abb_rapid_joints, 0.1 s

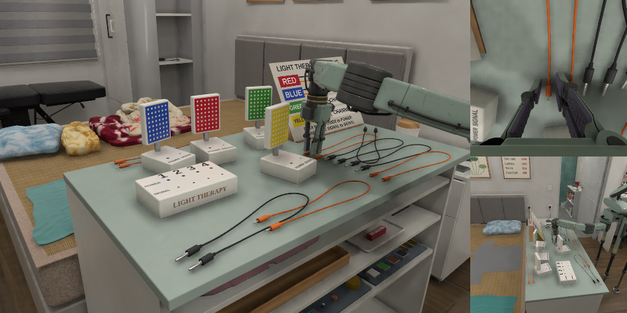R joints -41 105 96 83 76 87 47, 806 6 865, 0 5 -100, -100 -3 0, 26. Torso joints 618. Base. Camera 51 897 1272, 74 -57 -36, -61 -80 1
MoveAbsJ [-41.2,105.4,96.4,83.4,76.1,87.4,47.4], vmax, fine, tool0;
g_MoveTo 25.7;
Set_torso [618.5];
Set_base [0.0,0.0,0.0];

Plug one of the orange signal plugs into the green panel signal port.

MoveAbsJ [-41.3,104.8,96.8,83.7,76.5,86.8,47.2], vmax, fine, tool0;
Set_base [-0.1,0.1,0.0];
